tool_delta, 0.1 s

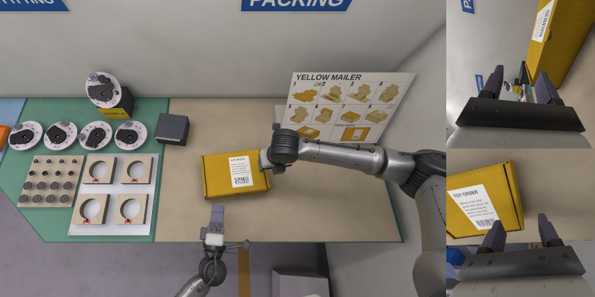R 163 687 207, 0 100 0, 99 0 13, 60. L -16 717 61, 9 0 100, 1 100 0, 59. Base. Head -11 69. Camera 835, 0 93 36, 100 0 0

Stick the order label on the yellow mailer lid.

R513545490500500500500 L465479487500500500502 B500500500 E499500
